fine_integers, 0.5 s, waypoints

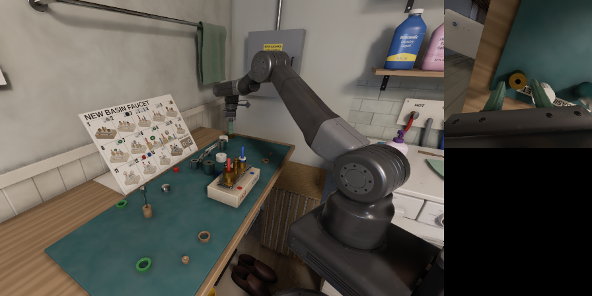R 774 -111 54, 0 0 -100, -82 58 0, 46. Base. Camera -89 521 441, 76 -50 -42, -55 -83 0
77404,-11079,5357,-14427,27894,54,4572,0,0,0

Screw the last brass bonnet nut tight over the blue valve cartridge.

77378,-11116,2558,-14421,27884,48,4572,4,0,0
